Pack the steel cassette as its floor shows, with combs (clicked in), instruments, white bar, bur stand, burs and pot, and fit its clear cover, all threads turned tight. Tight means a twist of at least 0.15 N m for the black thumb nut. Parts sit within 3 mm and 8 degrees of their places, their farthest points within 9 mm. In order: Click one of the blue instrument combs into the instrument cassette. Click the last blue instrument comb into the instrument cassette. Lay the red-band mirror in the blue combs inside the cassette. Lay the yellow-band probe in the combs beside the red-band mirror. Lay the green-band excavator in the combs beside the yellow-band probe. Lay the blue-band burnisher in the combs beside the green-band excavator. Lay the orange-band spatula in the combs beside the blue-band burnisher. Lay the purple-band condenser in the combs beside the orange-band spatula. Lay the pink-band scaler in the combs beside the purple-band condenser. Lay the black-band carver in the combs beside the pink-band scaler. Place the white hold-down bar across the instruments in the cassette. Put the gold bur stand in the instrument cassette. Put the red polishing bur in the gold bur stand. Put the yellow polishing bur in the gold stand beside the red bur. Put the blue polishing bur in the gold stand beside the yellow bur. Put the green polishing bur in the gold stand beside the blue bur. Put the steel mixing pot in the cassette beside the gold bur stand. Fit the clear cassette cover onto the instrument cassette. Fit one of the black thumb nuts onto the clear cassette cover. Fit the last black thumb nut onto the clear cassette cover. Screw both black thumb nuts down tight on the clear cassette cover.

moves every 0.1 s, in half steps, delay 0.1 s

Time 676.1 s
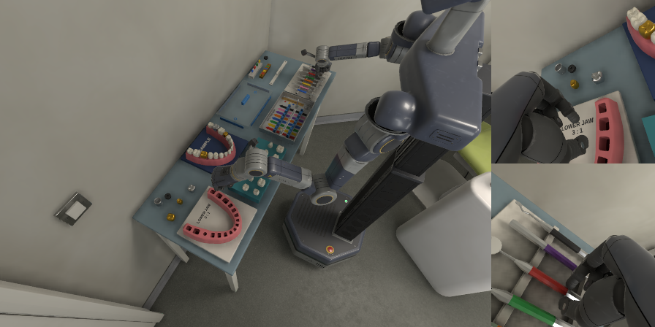C558 R611749561500600499550500587003t515534624i516559626m506544574r490540566l479539560e669675513 L482713363500600500597500477008t515469624i515437625m506456575r490460566l479461560e569707352

Rt500502500i500498500m500500499r501500500l500499500
Rt500504499i500496499r500500499l500500499
R501496497t500506498i501494498m500500497r500500497l500500497
R501486497l501500497
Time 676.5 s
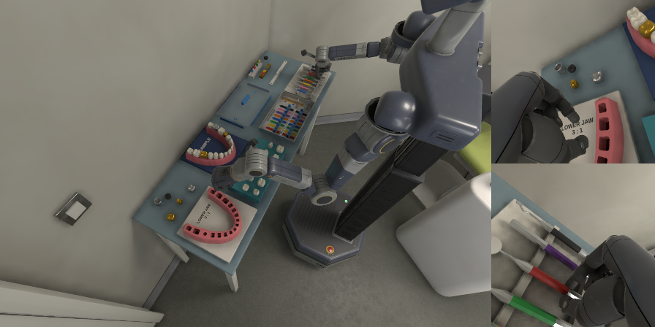C558 R611749561500600500550500587000t515536624i516557625m506544574r490540565l479539559e669675513 L482713363500600500597500477008t515469624i515437625m506456575r490460566l479461560e569707352

R502476499i501494498m500500497r500500497l501501497
R502470499t501506499m500500497r500500497l501501498
R501470497m500500497l500500498
R502480496m500500497r500500497l500500498
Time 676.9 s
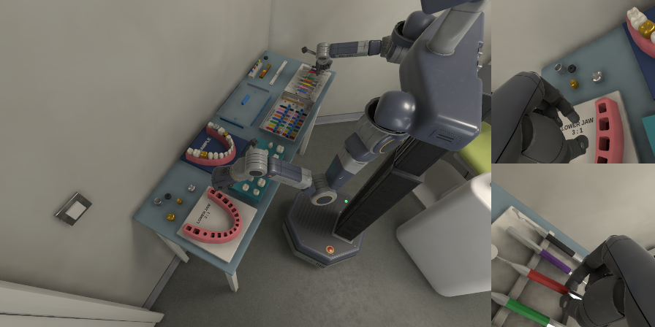C558 R611744561500600500550500587000t515536624i516557625m506544570r490540561l479540555e669674513 L482713363500600500597500477008t515469624i515437625m506456575r490460566l479461560e569707352

R502492499
Rm500500497r500501498l500501498
hold
hold
Rm500500498r500501499l500501499e500522486
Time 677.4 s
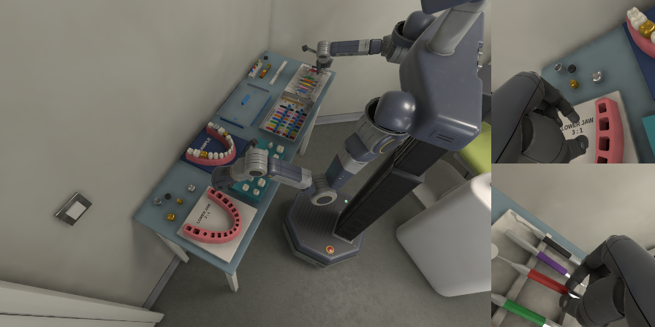C558 R611743561500600500550500587000t515536624i516557625m506544566r490541558l478541553e670673513 L482713363500600500597500477008t515469624i515437625m506456575r490460566l479461560e569707352

Re499550467
Re494562456
Re490560453
Re484556455
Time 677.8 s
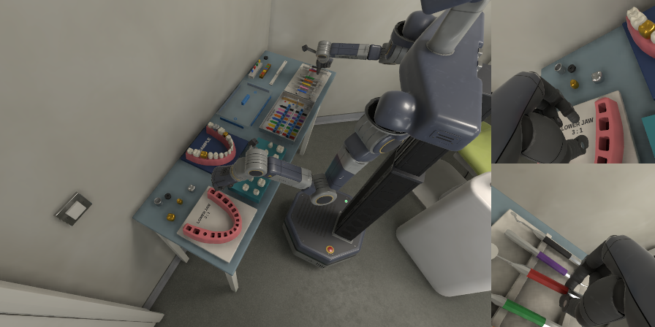C558 R611743561500600499550500587000t515536624i516557625m506544564r490541558l478542552e670682507 L482713363500600500597500477008t515469624i515437625m506456575r490460566l479461560e569707352

Re480554453
Re476550454
Re471544454
Re468540456
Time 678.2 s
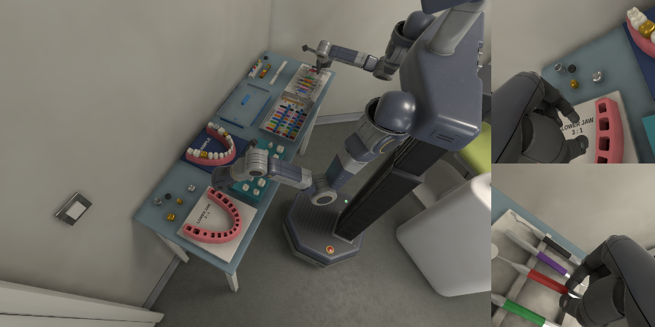C558 R611743561500600499550500587000t515536624i516557625m506544564r490541558l478542552e664696495 L482713363500600500597500477008t515469624i515437625m506456575r490460566l479461560e569707352

Re466538457
Re466534460
Re465528463
Re464524464
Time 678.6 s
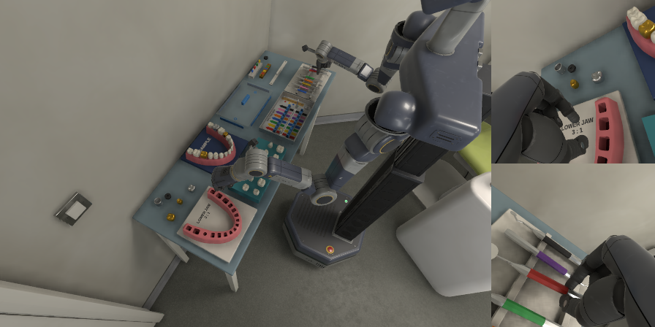C558 R611743560500600499550500587000t515536624i516557625m506544564r490541558l478542552e658702488 L482713363500600500597500477008t515469624i515437625m506456575r490460566l479461560e569707352

Re465520466
Re465516470
Re468514474
Re470512477
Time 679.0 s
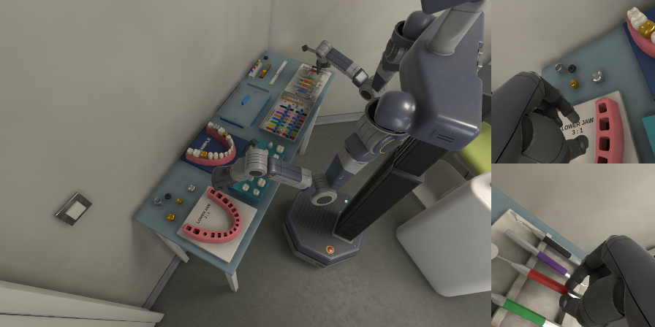C558 R611743560500600499550500587000t515536624i516557625m506544564r490541558l478542552e651706480 L482713363500600500597500477008t515469624i515437625m506456575r490460566l479461560e569707352

Re471508479
Re471506479
Re472506480
Re473506482
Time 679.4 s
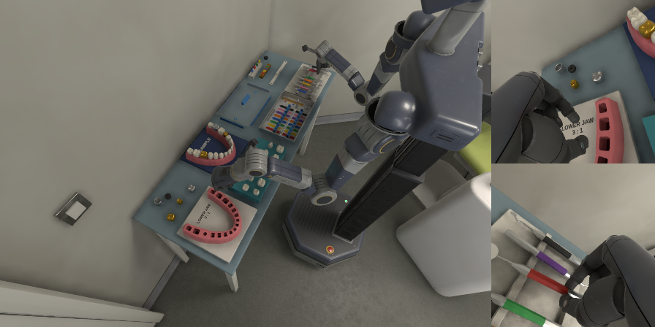C558 R611743560500600500550500587000t515536624i516557625m506544564r490541558l478542552e644708475 L482713363500600500597500477008t515469624i515437625m506456575r490460566l479461560e569707352

Re474504484
Re475502485
Re475502485
Re475502485
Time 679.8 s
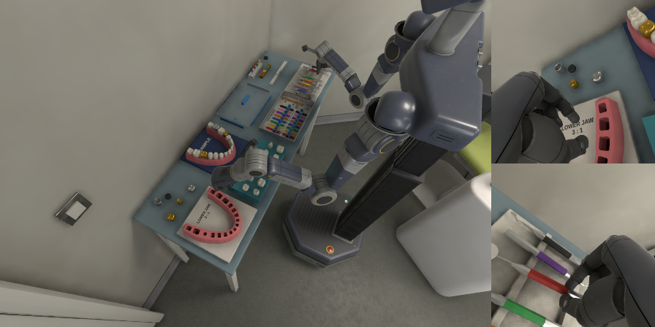C558 R611743560500600500550500587000t515536624i516557625m506544564r490541558l478542552e638709472 L482713363500600500597500477008t515469624i515437625m506456575r490460566l479461560e569707352

Re474500486
Re475500488
Re475500488
R499498496e479500487
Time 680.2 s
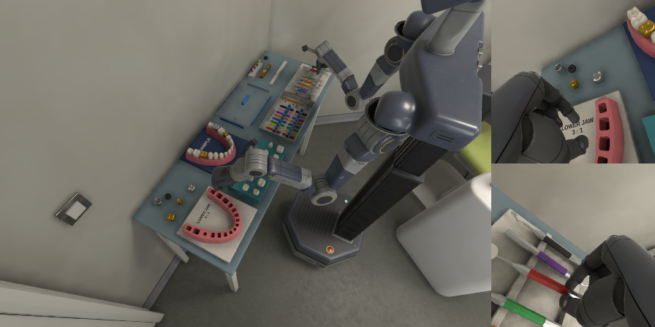C558 R611743560500600500550500587000t515536624i516557625m506544564r490541558l478542552e633709469 L482713363500600500597500477008t515469624i515437625m506456575r490460566l479461560e569707352

R494492485e491500487
R485488467501500502500
R471482442
R459480421
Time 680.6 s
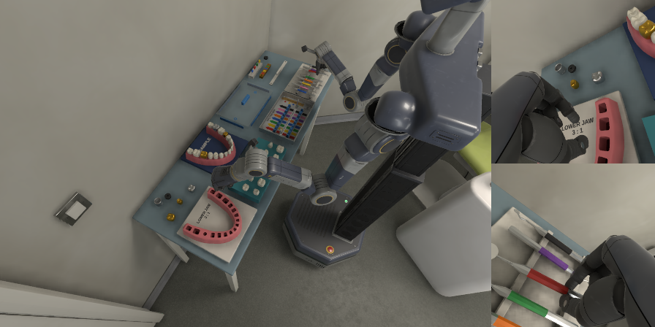C558 R609742557500600500550500587000t515536624i516557625m506544564r490541558l478542552e631710465 L482713363500600500597500477008t515469624i515437625m506456575r490460566l479461560e569707352

R453480409501502502500
R449482404
R448484402
R448484402
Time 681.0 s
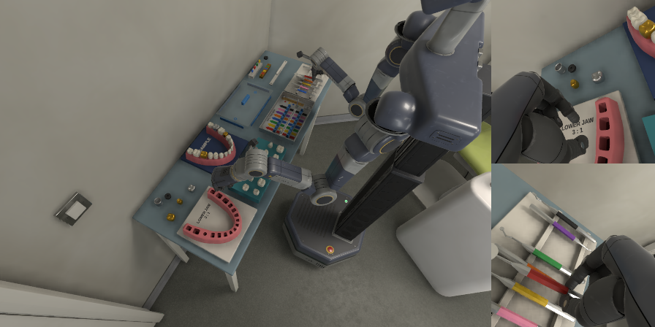C558 R598738538499600501550499586000t515536624i516557625m506544564r490541558l478542552e636711458 L482713363500600500597500477008t515469624i515437625m506456575r490460566l479461560e569707352

R446484402499502503500t502506498i501495499r499501500
R447486400
R447486400
R451488410
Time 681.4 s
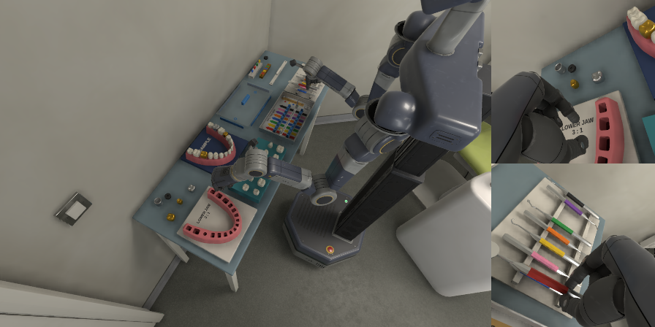C558 R587734517498600502551499586000t516537624i516557625m506544564r490542558l478542552e638711456 L482713363500600500597500477008t515469624i515437625m506456575r490460566l479461560e569707352

R465492434499500503500t500504499i500495498m500500501
R477496455l501499501
R480498463
R480496463500502500500t501506498e478498486
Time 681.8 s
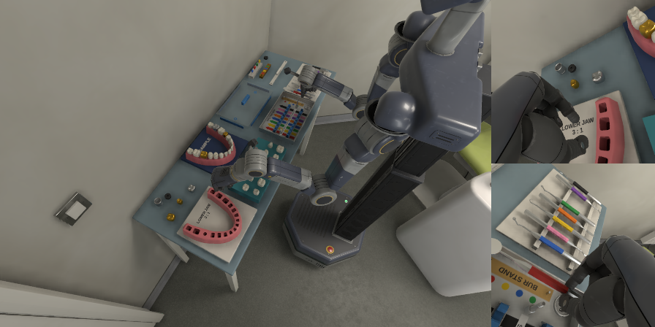C558 R578732501497600502551499586000t516536624i516557625m506544565r490542558l478541552e636711456 L482713362500600500597500477008t515469624i515437625m506456575r490460566l479461560e569707352

R479496461i501494498e476498468
R477498455e475496456
R475498449e476494454
R474500447l500501500e478492452
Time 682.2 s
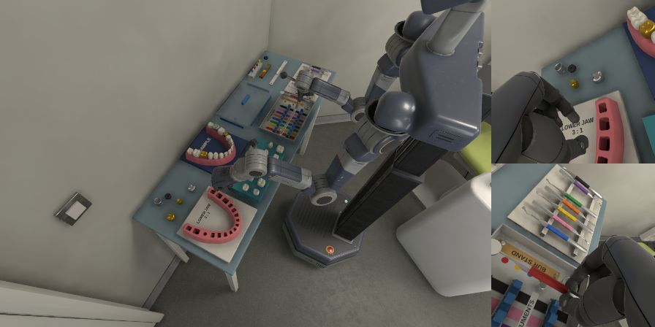C558 R573732493497600503552499585000t516537624i516557625m506544565r490542558l479541553e631711450 L482713363500600500597500477008t515469624i515437625m506456575r490460566l479461560e569707352

R470500441499500503500e475488449
R459500421e469482439
R453500406501502502500e464476433
R450500401e462472434
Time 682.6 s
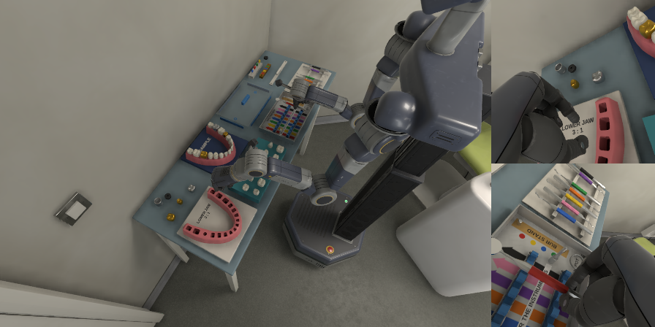C558 R565732479496600502552500585000t516537624i516557625m506544565r490542558l478542552e626708439 L482713363500600500597500477008t515469624i515437625m506456575r490460566l479461560e569707352

R452504407e465468434
R460514423499500503500e473468439
R472528444e484472448
R484544470e494482470
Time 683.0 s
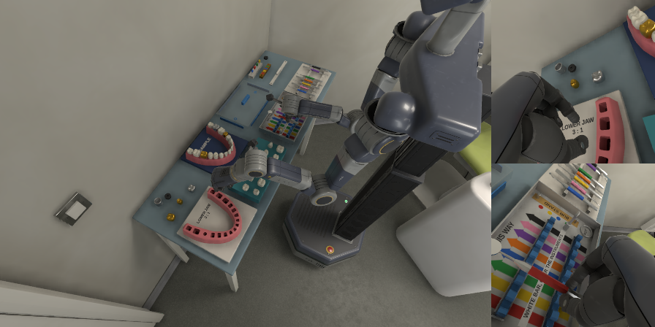C558 R555734459495600503553500585000t516537624i516557625m506544565r490542558l478542552e619701424 L482713362500600500597500477008t515469624i515437625m506456575r490460566l479461560e569707352

R494548487
R501536497
R504522502
R504510502
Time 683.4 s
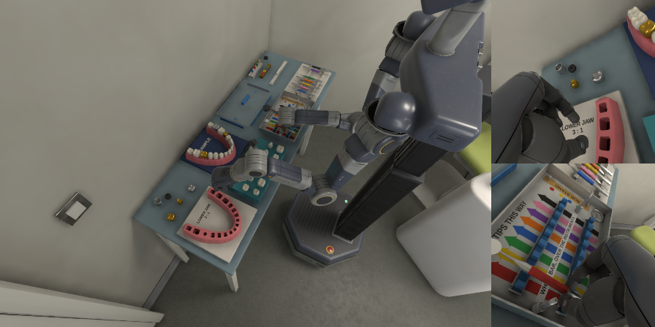C558 R552743454495600503553500585000t516537624i516557625m506544565r490542558l478542552e618699421 L482713362500600500597500477008t515469624i515437625m506456575r490460566l479461560e569707352

R503502501
hold
hold
Rt500505498m500500499
hold
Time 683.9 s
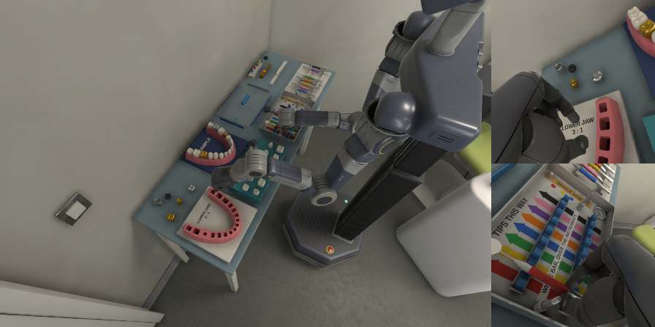C558 R552745454495600503553500585000t516537624i516557625m506544565r490542558l478542552e619700421 L482713362500600500597500477008t515469624i515437625m506456575r490460566l479461560e569707352

R502498503
R503498505
hold
hold
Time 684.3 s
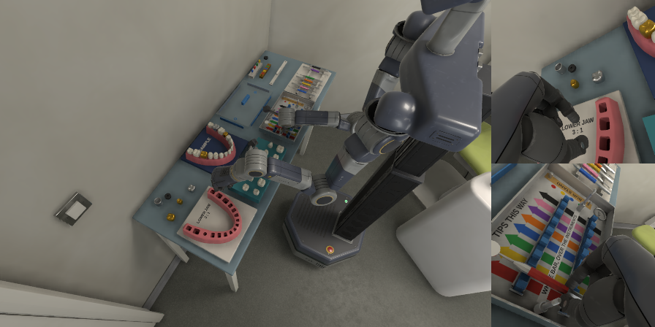C558 R552744455495600503553500585000t516536623i516557625m506544564r490542558l478542552e619700421 L482713362500600500597500477008t515469624i515437625m506456575r490460566l479461560e569707352

R504506499502498499500
R504514499503498498500
R504520499503496498500
R503520501503496498500t500504499i501495499
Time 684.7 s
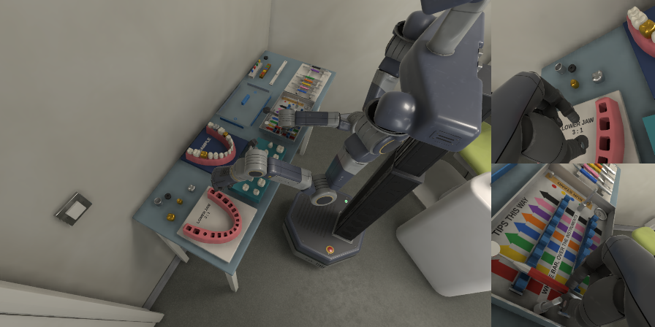C558 R553746454496600504552499585000t516536623i516557625m506544564r490542558l478542552e619700422 L482713362500600500597500477008t515469624i515437625m506456575r490460566l479461560e569707352

R503516501t500501500i500498500
R503508501t500499500i500501500
Rt500498500i499502500
hold
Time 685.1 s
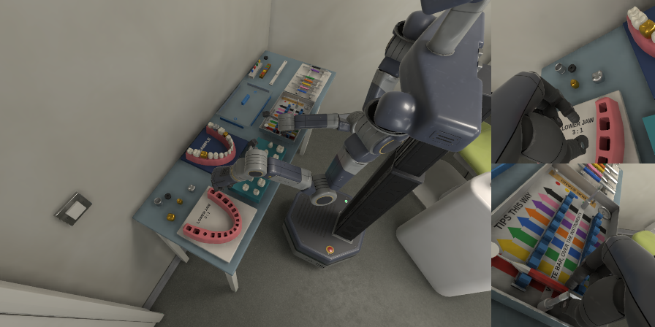C558 R553750455497600506550497586001t515535624i516557625m506544564r490542558l478542552e619700422 L482713362500600500597500477008t515469624i515437625m506456575r490460566l479461560e569707352

Ri500501500
Ri500502500m500500502r500499502l500499501
Rt500499500m500498504r500499504l500500503
Ri500502500m500499507r500499505l501498505
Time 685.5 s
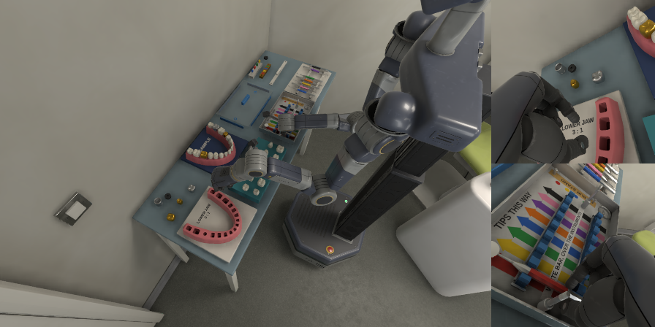C558 R553750454497600506550497586003t515534624i516559625m507544565r490542559l478541553e619701422 L482713362500600500597500477008t515469624i515437625m506456575r490460566l479461560e569707352

R501496502t500498501m500500505r500499505l500499503
R503488501i500501500m500501504
R503478501m500500502r500500502l500500502
R503460501m500500502r500500502
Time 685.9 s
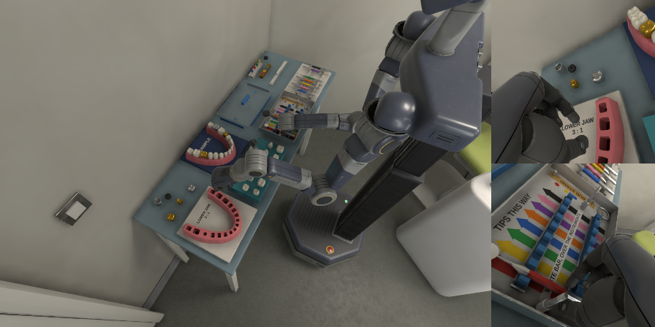C558 R553748454497600506550497586005t515532624i516561625m507543571r490540564l478540557e619700422 L482713362500600500597500477008t515469624i515437625m506456575r490460566l479461560e569707352

R502442503m500500502
R508438512l501500501e494488477
R515444526t500499500i499501500e498482468
R526462550e504486473
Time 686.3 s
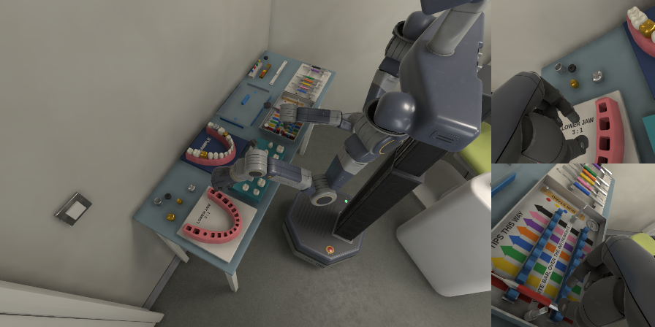C558 R554736456496600505550497586006t515532625i516561625m507543574r490540566l478540559e619699420 L482713362500600500597500477008t515469624i515437625m506456575r490460566l479461560e569707352

R535478573499500498500l500499501e505492482
R543490589e507504503
R547498598499500498500e510516525
R551500603e507522536
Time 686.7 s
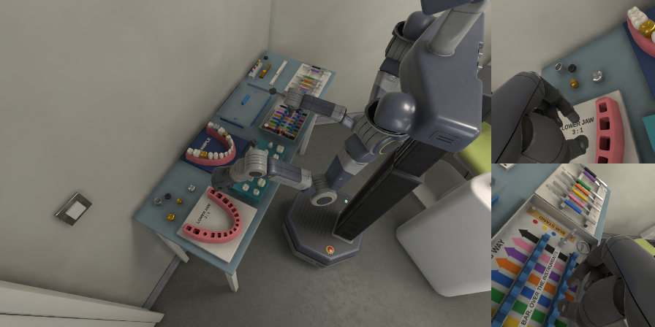C558 R561732473497600504550498586007t515531625i515562625m507543574r490540566l478539560e620698417 L482713362500600500597500477008t515469624i515437625m506456575r490460566l479461560e569707352

R549500602e502520535
R548500600500500500500
R550500599499500498500
R548500600
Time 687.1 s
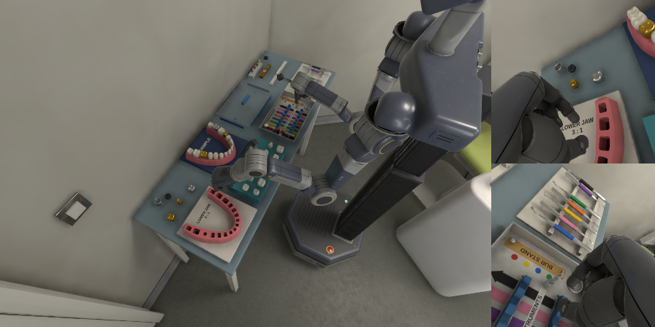C558 R572732495498600503550498586007t515531625i515562625m507543574r490540566l478539560e621702424 L482713362500600500597500477008t515469624i515437625m506456575r490460566l479461560e569707352

R548502600497500499500
R548506600
R548508600
R548512600500500500500
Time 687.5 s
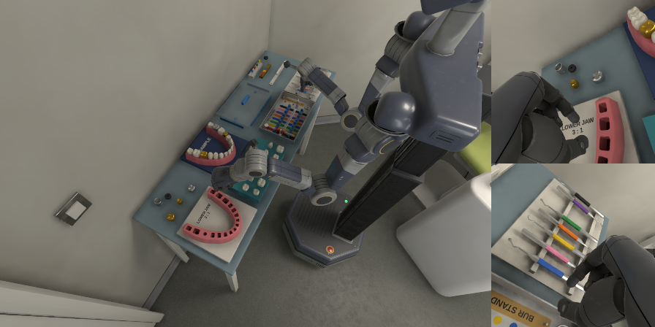C558 R583733520499600501550500587007t515531625i515562625m507543574r490540566l478539560e615704435 L482713362500600500597500477008t515469624i515437625m506456575r490460566l479461560e569707352

R548516596
R542520583500500500500
R531522568
R520520544502500499500
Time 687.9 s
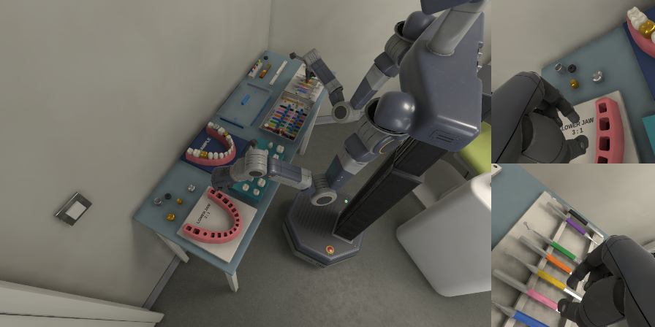C558 R592737537500600500550500586007t515531625i515562625m507543574r490540566l478539560e610703442 L482713363500600500597500477008t515469624i515437625m506456575r490460566l479461560e569707352

R510516522
R504508507
hold
R502500499
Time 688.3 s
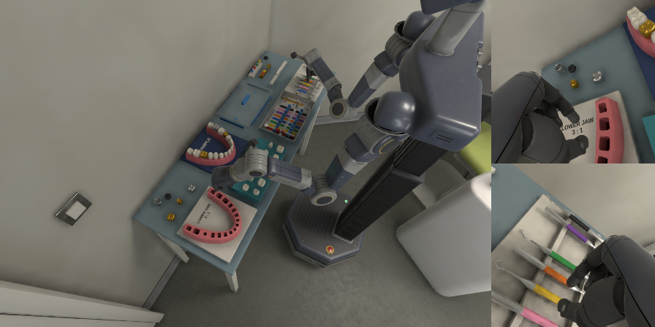C558 R594740542500600501550499586007t515531625i515562625m507543574r490540566l478539560e609703446 L482713363500600500597500477008t515469624i515437625m506456575r490460566l479461560e569707352

hold
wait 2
R502500499
R501500497
hold
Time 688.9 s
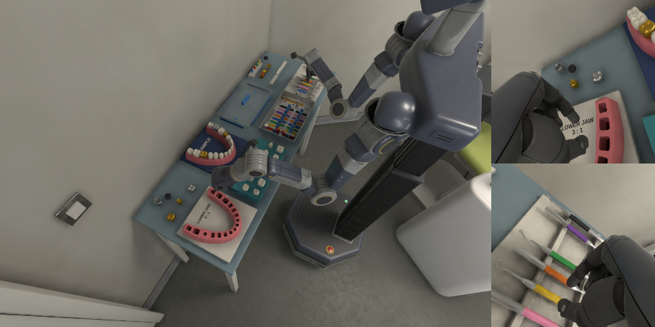C558 R593740542500600501550499586007t515531625i515562625m507543574r490540566l478539560e609703446 L482713363500600500597500477008t515469624i515437625m506456575r490460566l479461560e569707352

hold
hold
R506516501498498501500
R507532500
R507540500
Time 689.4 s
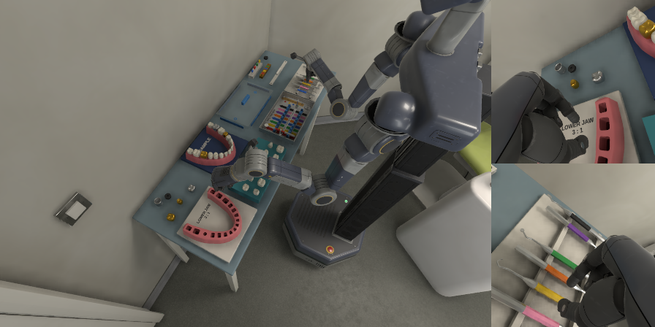C558 R593741542500600500550500587007t515531625i515562625m507543574r490540566l478539560e610703446 L482713363500600500597500477008t515469624i515437625m506456575r490460566l479461560e569707352

R504538499t500505500i500496500
R504526499t500505499i500496499r500500499l501500499
R502512499t500508498i501493498m500500497r500500497l501501497
Rt500502500i500499500m500500501r501500500l501500500
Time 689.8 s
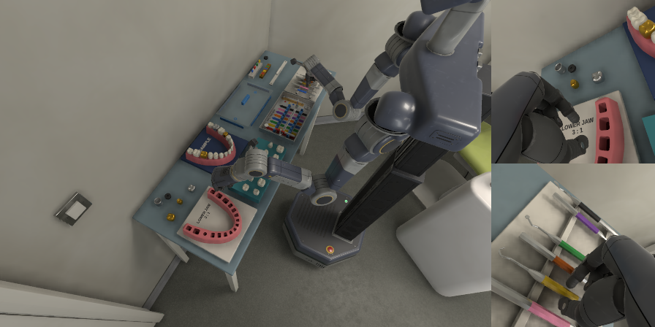C558 R594749542500600500549500587002t515534624i516560625m507543574r490540566l478539560e613705446 L482713363500600500597500477008t515469624i515437625m506456575r490460566l479461560e569707352

Rt501504499i501496499m500500499r500500499l500500499
Rt501505499i501494499m500500497r500500497l500500498
R503496501t501506498m500500497r500500497l501500497
R503486501m500500497r500500497l501501497
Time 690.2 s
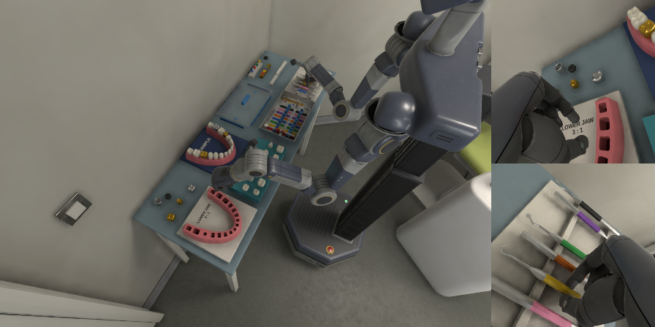C558 R594749541500600500549500587000t515536624i516558625m507543572r490540564l479539558e613705446 L482713363500600500597500477008t515469624i515437625m506456575r490460566l479461560e569707352

R502476499t500506498i501494498m500500497r500500497l501501498
R502470499l500500498
R502470499m500500497r500501497l500501498
R503482501
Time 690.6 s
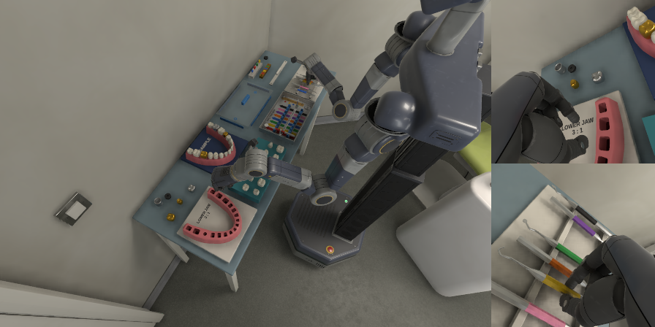C558 R594745541500600500549500587000t515537624i516557625m507544568r490540560l479540554e612705446 L482713363500600500597500477008t515469624i515437625m506456575r490460566l479461560e569707352

Rm500500497l500501499
hold
Rm500501498r499501499
R501498497
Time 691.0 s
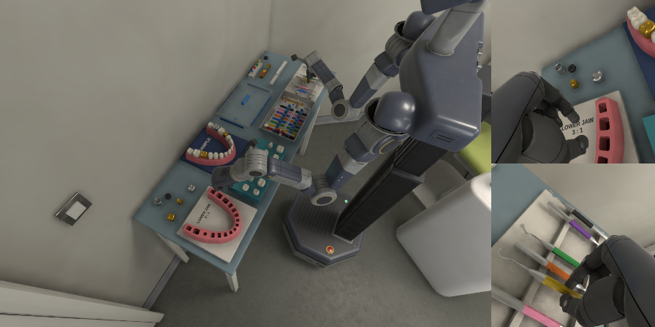C558 R594743542500600500549500587000t515537624i516557625m507544565r490541558l479541553e611704446 L482713363500600500597500477008t515469624i515437625m506456575r490460566l479461560e569707352

R498494489
R492490477e498496487
R480484456
R466476436
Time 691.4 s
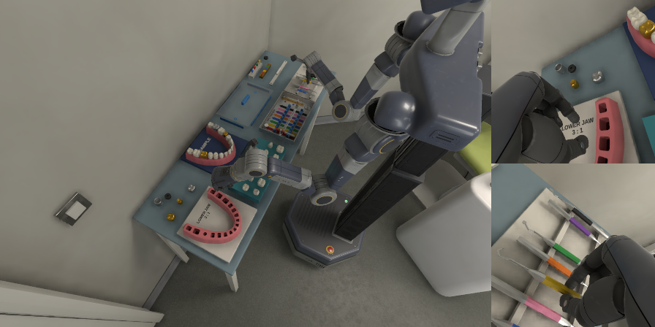C558 R592741538500600500550500587000t515537624i516557625m507545564r490542558l478541553e612704444 L482713363500600500597500477008t515469624i515437625m506456575r490460566l479461560e569707352

R460474419
R454472410
R452474407
R451476405501502502500
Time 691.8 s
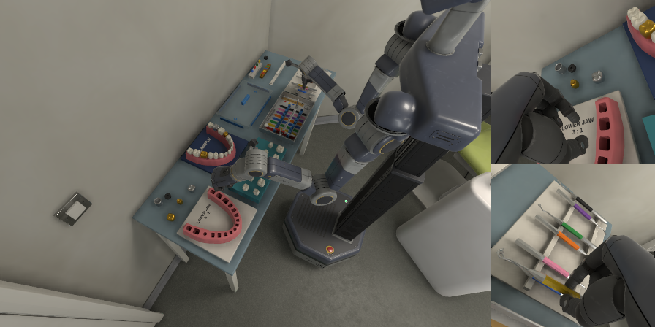C558 R583736520500600501549499587000t515537624i516557625m507545564r490542558l478541553e616705437 L482713362500600500597500477008t515469624i515437625m506456575r490460566l479461560e569707352

R449482404e502490460
R449488404e496486459
R449498404t502506499l500500499e498486465
R451506405e498484468
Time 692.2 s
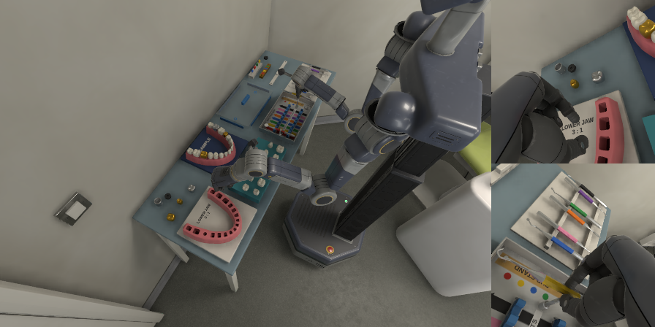C558 R571732499499600502550499587000t515537624i516557625m507545564r490542558l478541553e618703429 L482713362500600500597500477008t515469624i515437625m506456575r490460566l479461560e569707352

R452514407e495484467
R453520406500502500500e491482470
R452524407t500504499i500496499m500500501l501500501e490480471
R455524412499500503500t500503499i500497499m500500502r500500501e485480474
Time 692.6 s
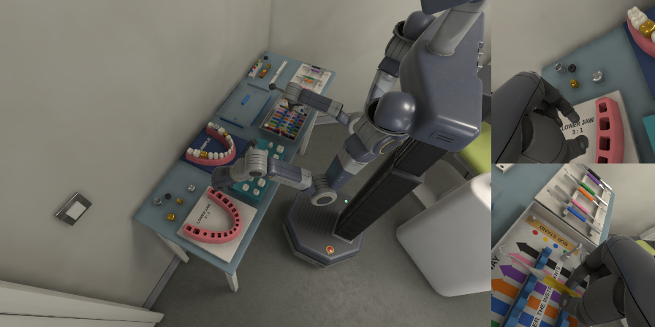C558 R560736478499600502551498586000t516536624i516557625m507545564r490542558l478541552e618700422 L482713362500600500597500477008t515469624i515437625m506456575r490460566l479461560e569707352

R462528426499500503500t500502499i500498499m500499503r500500502l501500502e485482478
R473530446m499499503r500499503l501499503
R483526468t500502500i500498500m499499503r500499503
R495518486t501505499i501495499
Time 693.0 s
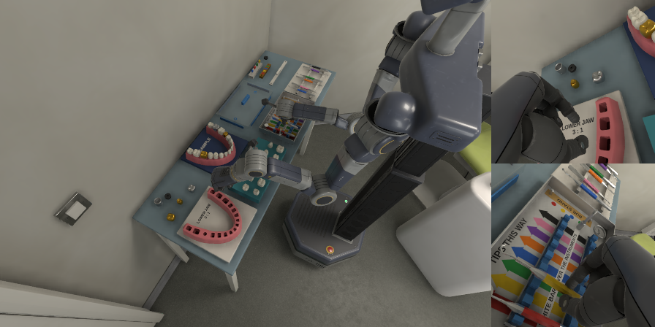C558 R552743463498600503551498586000t515536624i516558625m506544567r490541560l479540555e615696417 L482713362500600500597500477008t515469624i515437625m506456575r490460566l479461560e569707352

R501510497t501506498i501493498m500501500r500500499l500500499
Rm500501498
Rt500504499i500495499
Ri500497499m500499500
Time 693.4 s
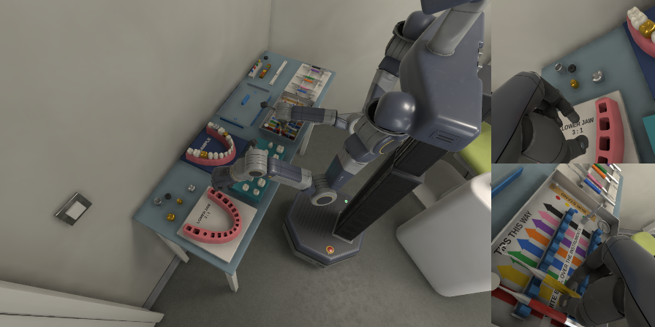C558 R551745462498600502551499586000t516536624i516557625m506544567r490541560l478540554e615696417 L482713362500600500597500477008t515469624i515437625m506456575r490460566l479461560e569707352

R503498501r500500501l500500501
Rt500503499m500500502
R504498502i500497499m500500502r500500502
Ri500498499m500500502l501500501
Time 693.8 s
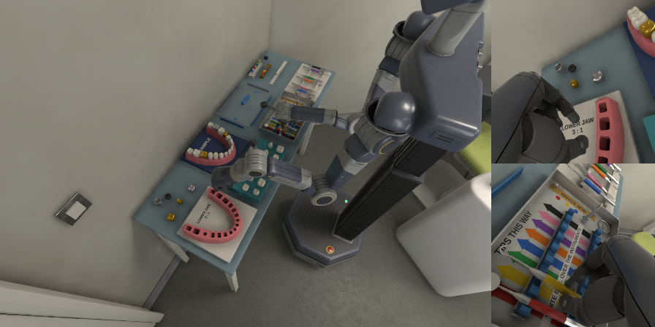C558 R551744462498600502551499586000t515536624i516557625m506544568r490541561l478540555e615696417 L482713362500600500597500477008t515469624i515437625m506456575r490460566l479461560e569707352

Rt500502500i500498500m500500502r500500502l501500502
hold
Rt501504499i501495499
Ri501496499
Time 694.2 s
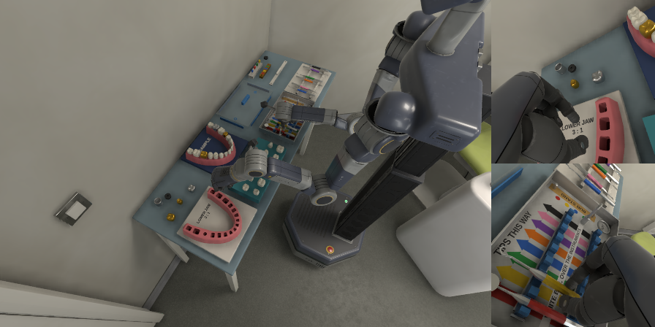C558 R552744462498600502551499586000t515536625i516558626m506544570r490541563l479540557e615696417 L482713362500600500597500477008t515469624i515437625m506456575r490460566l479461560e569707352

R503502501500498500500t500503499i500498499
R503510501500496500500t500502499
R503518501500496500500m500500501
R503522501500496500500
